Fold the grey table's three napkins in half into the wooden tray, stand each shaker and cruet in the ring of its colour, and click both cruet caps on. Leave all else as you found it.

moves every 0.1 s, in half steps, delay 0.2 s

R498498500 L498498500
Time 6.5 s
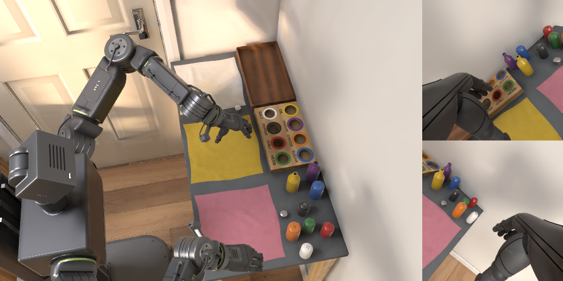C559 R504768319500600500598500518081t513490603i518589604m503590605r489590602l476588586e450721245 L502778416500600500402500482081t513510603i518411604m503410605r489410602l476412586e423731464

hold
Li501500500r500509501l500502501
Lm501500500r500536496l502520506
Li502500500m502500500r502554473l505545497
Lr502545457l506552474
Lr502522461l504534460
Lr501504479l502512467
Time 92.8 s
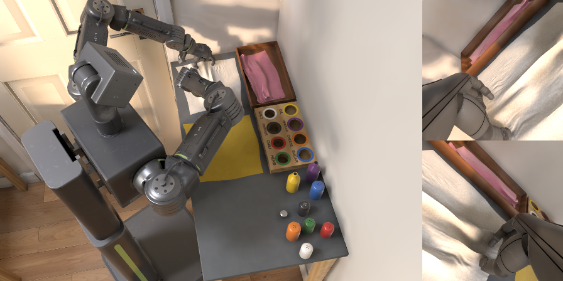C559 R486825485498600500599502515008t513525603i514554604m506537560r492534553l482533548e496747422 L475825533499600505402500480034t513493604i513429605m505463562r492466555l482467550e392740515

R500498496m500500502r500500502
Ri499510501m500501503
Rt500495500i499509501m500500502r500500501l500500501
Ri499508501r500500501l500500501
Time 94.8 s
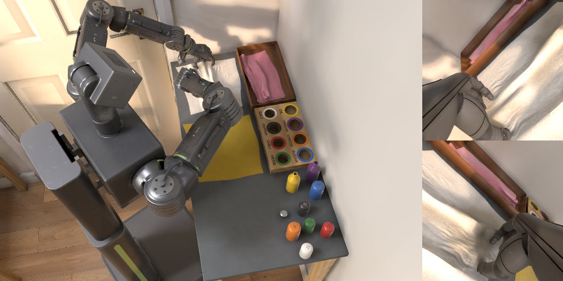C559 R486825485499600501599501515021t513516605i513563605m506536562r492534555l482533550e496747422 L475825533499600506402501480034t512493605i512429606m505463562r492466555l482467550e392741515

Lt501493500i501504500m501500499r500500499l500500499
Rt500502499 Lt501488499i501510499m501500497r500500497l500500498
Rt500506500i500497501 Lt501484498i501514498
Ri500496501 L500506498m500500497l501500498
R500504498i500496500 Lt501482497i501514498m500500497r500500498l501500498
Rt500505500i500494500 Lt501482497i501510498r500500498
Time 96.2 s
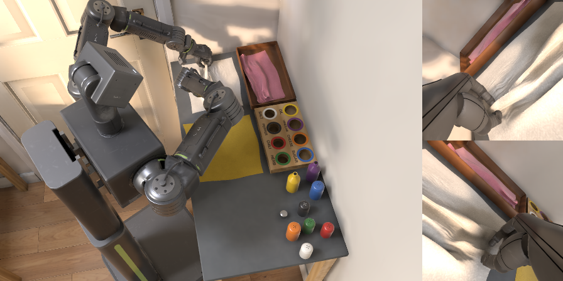C559 R487825485499600501599501515006t513529605i512559606m506536562r492534555l482533550e496747422 L476826533499600506402500480000t514467601i514453602m506463554r492466549l482467544e392741515

Rt499505499i500496499 Lr500499499l500499499
Rt500506500 Lt500493498i501507498
Rt500505500 Lt500492498r500499500
Rt500505500i500497500 Lt500492497i501508497r500499500
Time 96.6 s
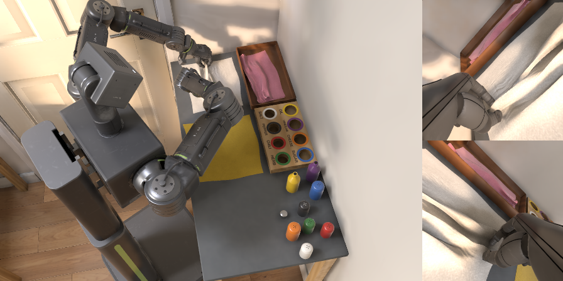C559 R487825485499600501599501515001t512534605i512560606m506536562r492534555l482533550e496747422 L475826533499600506402500480000t514466602i514453603m506462552r491466547l482466543e392741515

Rt501505498i501492499
Rt501511496i502486497m500500498r500500498l500500499
Rt502516493i503480494m500500497l501500498
R498506498r500500497
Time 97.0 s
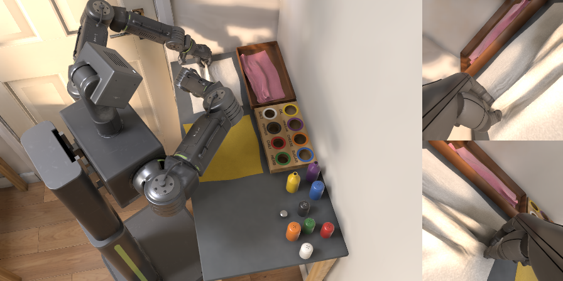C559 R486825485499600501599501515000t513538605i512560606m506537562r492534555l482533550e496747422 L475826533499600506402500480000t513466602i514453603m506462552r492464547l482465542e392741515

R498504498i502488496m500500497l501500498
R498506498r500500498l500500498
Rm500500497r500500498l500500498
Rr500500498l500500498
Rm500500497r500500498
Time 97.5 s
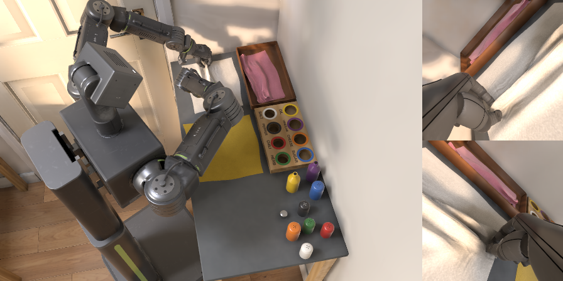C559 R487826485499600501599501515000t514545602i513552604m506538558r492534551l482533546e496747422 L475826533499600506402500480000t514466602i514453603m506462552r492464547l482465542e392741515

Rr500500498l500500498
Rm500500498r500501498
Rm500500498l500501498
Rm500500498
Rm500500498r499501499
Rm500500498l500501499
hold
Rr500501499
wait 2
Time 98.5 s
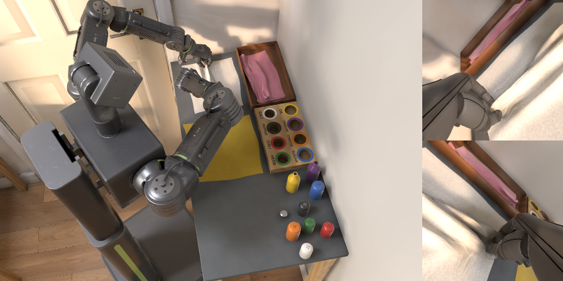C559 R487826485499600501599501515000t514545602i513552604m506538554r492536547l482535542e496747422 L475826533499600506402500480000t514466602i514453603m506462552r492464547l482465542e392741515

Rr500501500
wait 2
R498502498502500502500 L498502498
R498496498 L498498498
R496488498504498502500 L498490498502500502500e490506501
R496480498504498500500t500509496 L500480498504500502500e488506499
R496472496506498500500 L500472498e484506501
R498470496506498500500 L500468496504500500500
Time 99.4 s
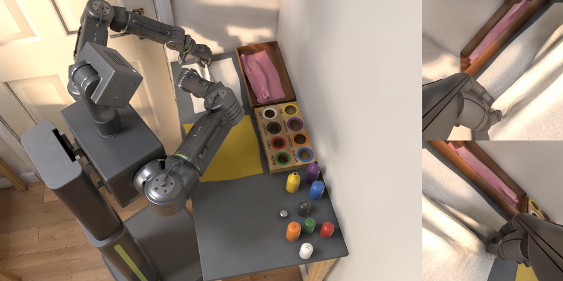C559 R486825485498600501599502515000t514545602i513552604m506538554r492536547l482535542e497746422 L475826533499600506402500480000t513466602i514453603m506462552r492464547l482465542e391741515

R498470496506498500500 L500468496504500500500
R498476496t499496502i500499501m500498509r500497508l500498508 L500474496504500500500
R498484496504500500500
R500492498502500500500i500498501r500498507 L500492498502500500500
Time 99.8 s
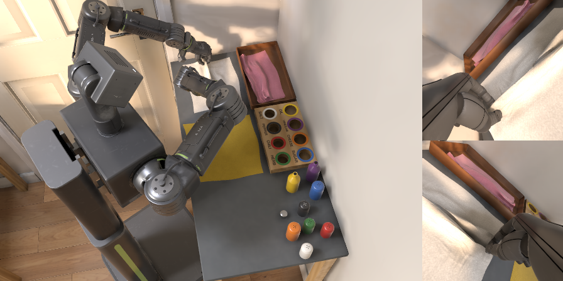C559 R486821485498600505599501517000t514544603i513552604m506538554r492536547l482535542e499743421 L475821533498600508402500479000t513466602i514454603m506462552r492464547l482465542e389741515

R500496498t499496500i500495500
Ri500494500 L500498496
Ri501494500
Ri501493499
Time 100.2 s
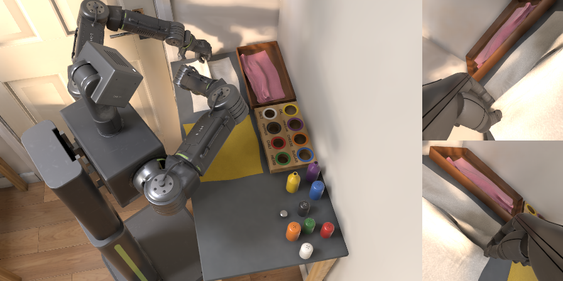C559 R486819485498600506599501517000t513539605i513551606m506537561r492533555l482533550e499742420 L476819533498600509402500479000t513466602i514454603m506462552r492464547l482465542e388741515

Rt500503499i500496499
R500498500t500499500i500500499
R502498502498500500500t500489501i499511501
R504498504496502498500t500480500i499518500e487500509
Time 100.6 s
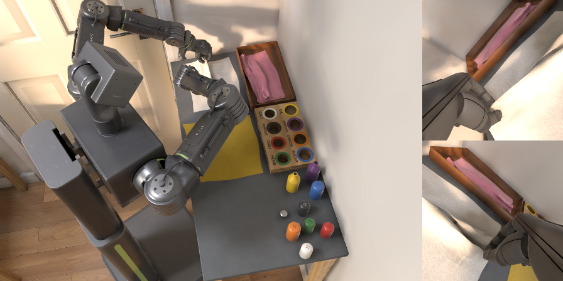C559 R486819485498600506599501517000t512536605i514545606m506536563r492533555l482533550e499742420 L476819533498600509402500480000t513466602i514454603m506462552r492464547l482465542e388741515

R506498506494502498500t500478500i499519500e481498511
R505500508494502498500e479500512
R507500509496502498500e481502511
R508504507496502498500e485508507
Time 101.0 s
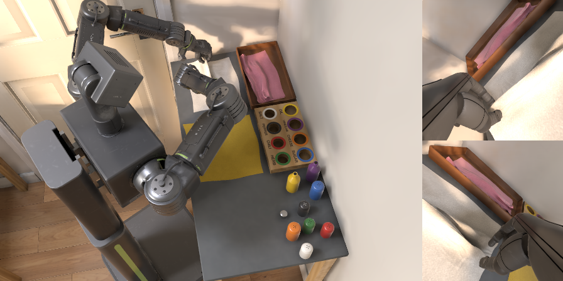C559 R486819486499600504599501516016t512520605i513561606m506536563r492533555l482533550e498742421 L476819533498600509402500479000t513466602i514454603m506462552r492464547l482465542e388741515

R506508506
R504512504
R502514500
R500514498
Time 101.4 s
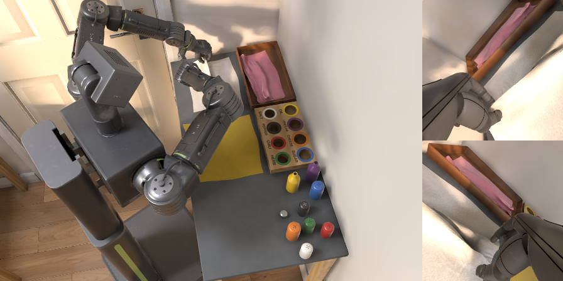C559 R488820488500600502599500515027t512512605i512567606m506536563r492533555l482533550e496742422 L476819533498600509402500479000t513466602i514454603m506462552r492464547l482465542e388741515

R500514498
R500512498
R500512498e498520500
R500512496
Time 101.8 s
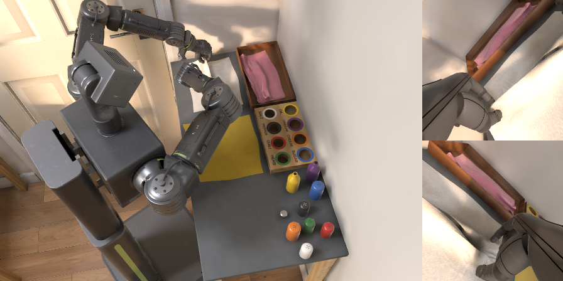C559 R488822488500600501599500515027t512512605i512567606m506536563r492533555l482533550e495744423 L476819533498600509402500479000t513466602i514454603m506462552r492464547l482465542e388741515

R498510496
hold
hold
R500500498
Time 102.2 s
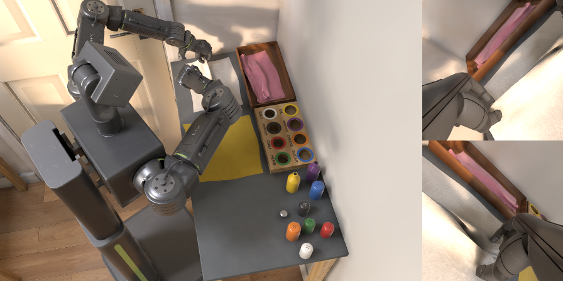C559 R488824488500600501599500515027t512512605i512567606m506536563r492533555l482533550e495747423 L476819533498600509402500479000t513466602i514454603m506462552r492464547l482465542e388741515

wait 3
R498500496
R498502496
hold
R500504498
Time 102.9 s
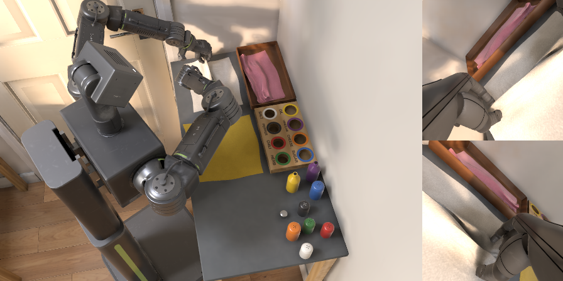C559 R488825488500600501599500515027t512512605i512567606m506536563r492533555l482533550e495747423 L476819533498600509402500479000t513466602i514454603m506462552r492464547l482465542e388741515

R500504498
R500504498
R498504496
L500498498
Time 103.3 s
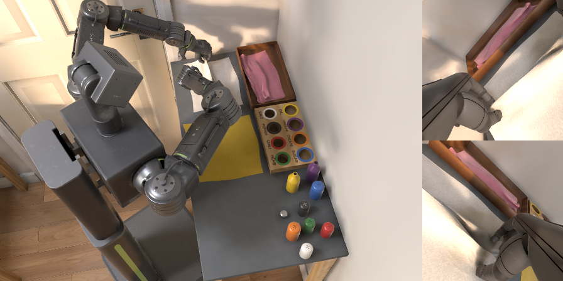C559 R488825488500600501599500515027t512512605i512567606m506536563r492533555l482533550e495748423 L476819533498600509402500479000t513466602i514454603m506462552r492464547l482465542e388741515

Ri501499499
R500502498
hold
Rt501500499
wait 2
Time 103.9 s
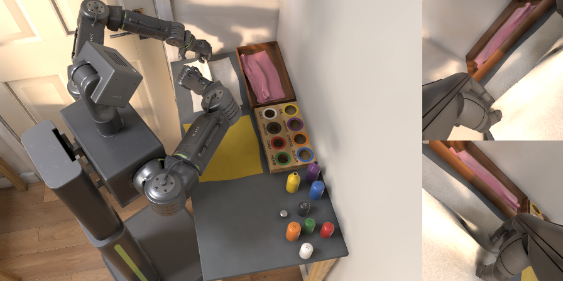C559 R488826488500600501599500515027t512512604i513566605m506536563r492533555l482533550e495748423 L476819533498600509402500479000t513466602i514454603m506462552r492464547l482465542e388741515

Rt501501500
Rt500505501i499496501
R498502496
hold
Rt500505500i500495500
R500504496t500505500i500494500
Rt500506500
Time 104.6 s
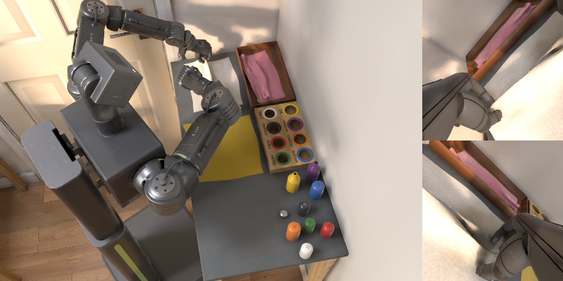C559 R488825488500600502599500515024t513514605i512566606m506536563r492533555l482533550e494748423 L476819533498600509402500479000t513466602i514454603m506462552r492464547l482465542e388741515

Ri500496500
Rt500507499i501499499
R500502496t500508499
Rt500503499i500497499
Rt500508498i500492499m500500499l501500499
R502504496t501513497i501487498m500500497r500500498l501500498
Rt501517496i502485497
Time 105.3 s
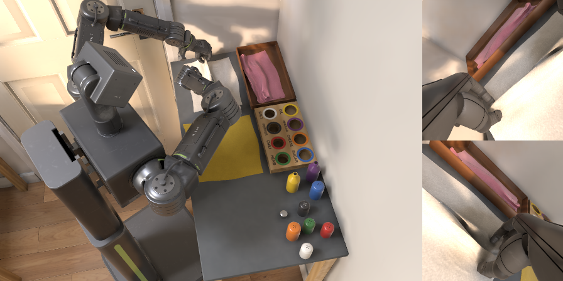C559 R488825488500600502599500515021t513517605i513564605m506536563r492533555l482533550e495748423 L476819533498600509402500479000t513466602i514454603m506462552r492464547l482465542e388741515

R498502496i502487497m500500497r500500497l501500498
Rt500508498i501489498m500500497l500500498
R498500498t500505499r500500498
R500502498t500505499i500495499m500500497r500500498l500500498
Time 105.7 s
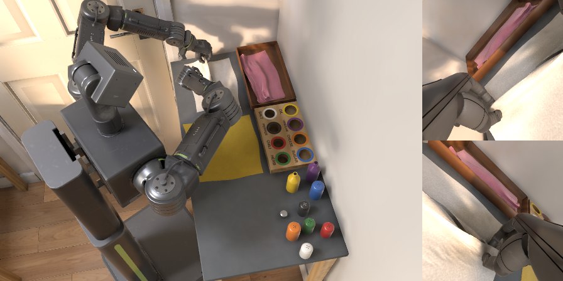C559 R488826488500600501599500515000t514531602i514551603m506536560r492533553l483533548e495748423 L476819533498600509402500480000t513466602i514454603m506462552r492464547l482465542e388741515

Rt501506499i501495499r500500498
Rt501507498i501494498m500500497r500500498l500501498
Rr500500498
R500504498t501508498i501494498m500500498r500501498l500501498
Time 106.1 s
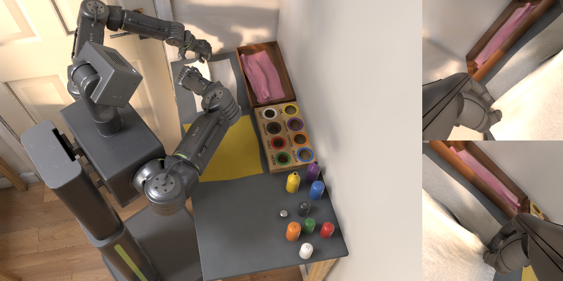C559 R488826488500600501599500515000t513533602i514547603m506536556r492533551l482533546e495748423 L476819533498600509402500479000t513466602i514454603m506462552r492464547l482465542e388741515

Rm500501498
Rr500501499l500501498
R500502498i501493498r500501499
Rt501508497i501492498
hold
Rt501509497i501492497r499501499
Ri501492497
hold
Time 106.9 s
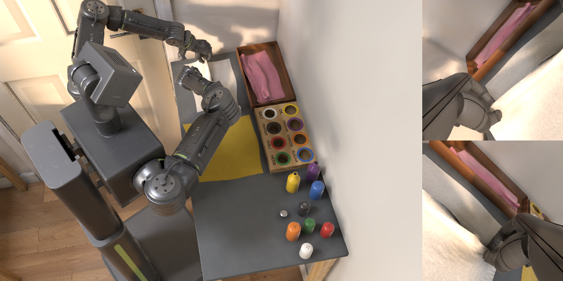C559 R488826488500600501599500515000t513534603i514546603m506537553r492535547l482535543e494748423 L476819533498600509402500480000t513466602i514454603m506462552r492464547l482465542e388741515

Rt501510497r500501500
Ri501491497
hold
Rt501510496
hold
R500502496
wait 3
R500494496500498500500 L500492496502500500500
R498482496504498500500 L500484496504500498500
R498466494508496501500i502490496 L502474496506500498500
R498452494510494499500t501510496 L502464494506500498500
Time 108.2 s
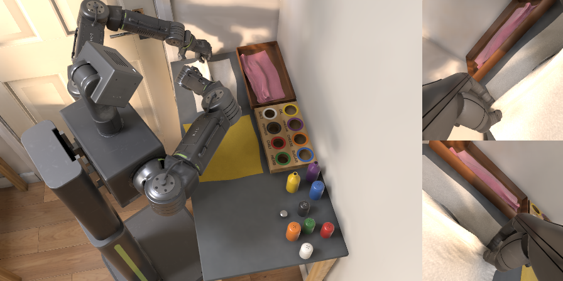C559 R488825488500600501599500516000t513534603i514547604m506537553r491536547l482535543e495748423 L476819533498600509402500480000t513466602i514454603m506462552r492464547l482465542e388741515

R498442494512494497500 L502456494508500497500
R498440494512492495500 L504452494508500497500
R500442494511494493500e513450489 L504450496508500495500
R502442494511492491500e507446492 L506450496506500494500
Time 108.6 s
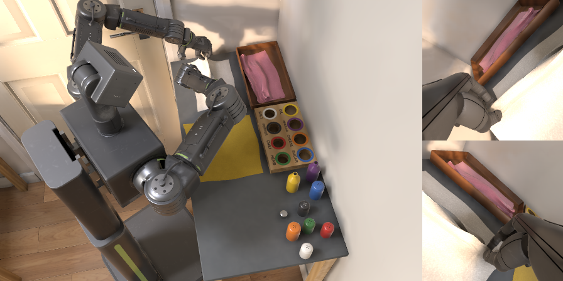C559 R488818488501600507598498518000t513534603i514546604m506537553r491536547l482535543e498743421 L476814533499599513402502480000t513466602i514454603m506462552r492464547l482465542e386740515

R502444494511494491500e502448494 L508446497507500492500
R504444494511494491500e505450490 L510444495507500492500
R504444494509494491500e503452490 L510442495507500492500
R506444494509492489500 L510440495507500492500
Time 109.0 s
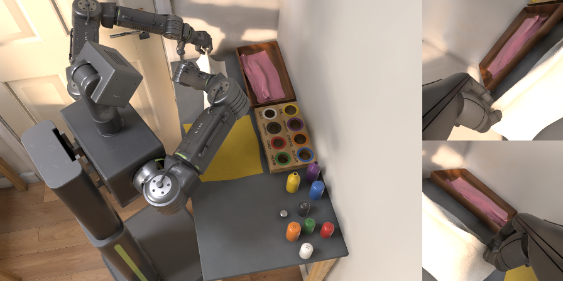C559 R488809488505599513597492522000t513534603i514546604m506537553r491536547l482535543e500735419 L477806533503599517402506480000t513466602i514454603m506462552r492464547l482465542e384738514

R506446494509492489500 L512438497507500491500
R508448495511492489500 L514438497507498492500
R508456495509494491500e503468490 L512446495505500492500
R506466496507496492500e501474492 L510456497504500494500
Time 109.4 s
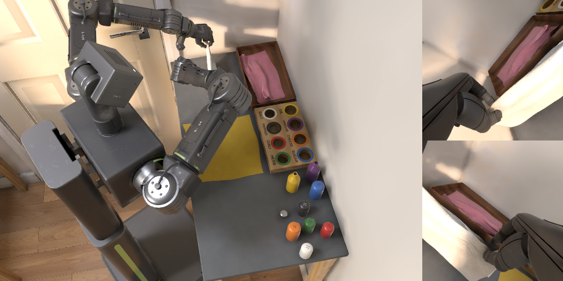C559 R489800487510598519596485526000t513534603i514546604m506537553r491536547l482535543e501727418 L479796533507598521403511480000t513466602i514454603m506462552r492464547l482465542e382736514

R504480496e498484496 L506472496
hold
hold
R500498498
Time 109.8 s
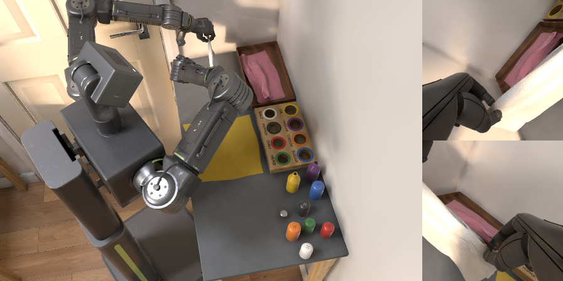C559 R490795487513597523594481527000t513534603i514546604m506537553r491536547l482535543e501722416 L481790533510597523403515480000t513466602i514454603m506462552r492464547l482465542e381735513

hold
hold
hold
hold
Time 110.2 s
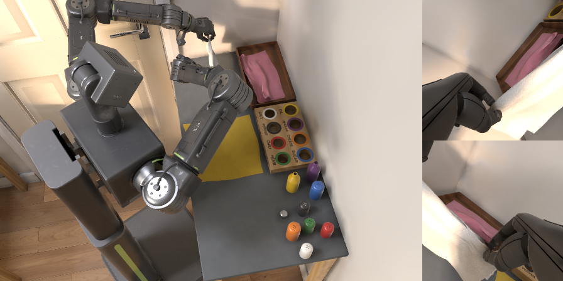C559 R491795487513596523594481527000t513534603i514546604m506537553r491536547l482535543e501722416 L481789533510597523403515480000t513466602i514454603m506462552r492464547l482465542e381735513

hold
hold
hold
hold
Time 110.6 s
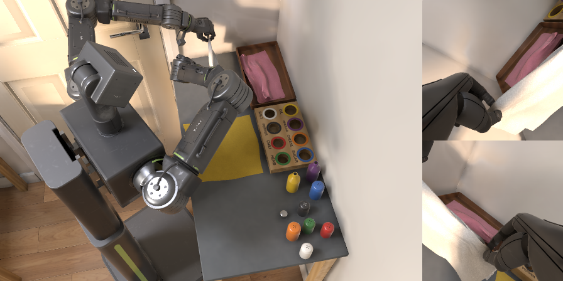C559 R491795487513597522594481527000t513534603i514546604m506537553r491536547l482535543e501722416 L481789533510597523403515480000t513466602i514454603m506462552r492464547l482465542e381735513

hold
hold
hold
hold
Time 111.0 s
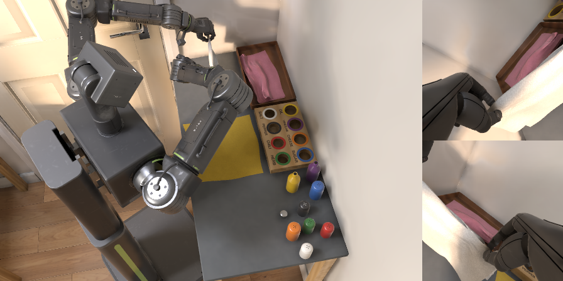C559 R491795487513597522594481527000t513534603i514546604m506537553r491536547l482535543e501722416 L481789533510597523403515480000t513466602i514454603m506462552r492464547l482465542e381735513

hold
hold
hold
hold
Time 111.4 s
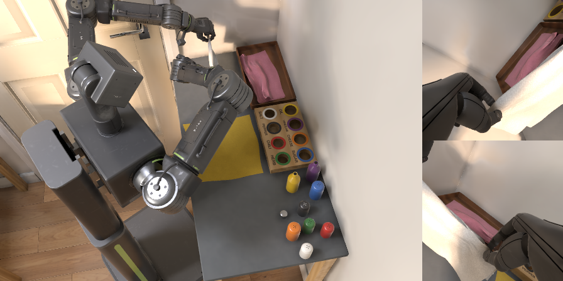C559 R491795487513597522594481527000t513534603i514546604m506537553r491536547l482535543e501722416 L481789533510597523403515480000t513466602i514454603m506462552r492464547l482465542e381735513

hold
hold
hold
hold
hold
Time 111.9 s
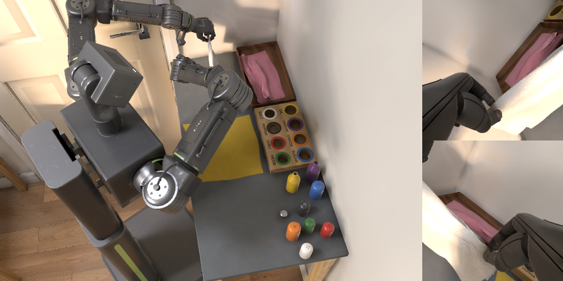C559 R491795487513597522594481527000t513534603i514546604m506537553r491536547l482535543e501722416 L481789533510597523403515480000t513466602i514454603m506462552r492464547l482465542e381735513

hold
R514492499502500500500 L516494499502500498500
R532486503504500498500e521506488 L534488501502498496500
R560480505504500496500e538514477 L562482505504498494500
R580476508506500494500e549524470 L582476508507498492500
R593474511507498492500e553532464 L596476510509498491500e586484507
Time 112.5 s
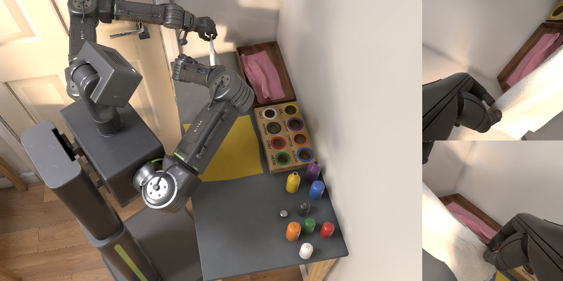C559 R493794488514596523594480527000t513534603i514546604m506537553r491536547l482535543e502722415 L484789533511597523403516480000t513466602i514454603m506462552r492464547l482465542e383735514

R597476512507498492500e553538464 L600478510509498489500e590488501
R599484512507500492500e547540466 L601484512509498487500e592496499
R599490512507500491500e538536473 L601490512507500487500e595502493
R603494514505500488500e530534476 L603494514507500487500
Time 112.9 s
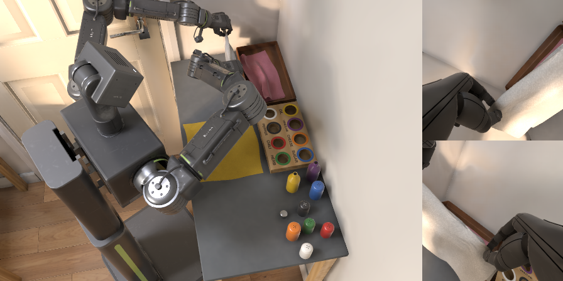C559 R508790490517595526593476527000t513534603i514546604m506537553r491536547l482535543e510726410 L499785536515595527404521479000t513466602i514454603m506462552r492464547l482465542e395732515

R607498514505500488500e521526484 L607498514505500486500
R609500515503500488500 L609500515505500486500
R609502515503500486500 L609502515505498486500
R605502514503500486500 L605504514505498486500
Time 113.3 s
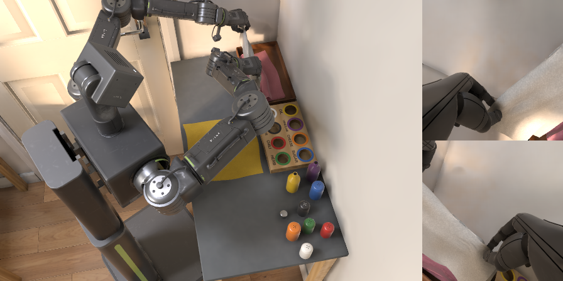C559 R525789493522593529592470526000t513534603i514546604m506537553r491536547l482535543e516731406 L517785538521593530406528480000t513466602i514454603m506462552r492464547l482465542e410732513

R597506514503500486500 L601506516505498486500
R587510511503500488500 L593514513505500488500
R573518510503500490500 L583522511505500490500
R556526506 L565530509
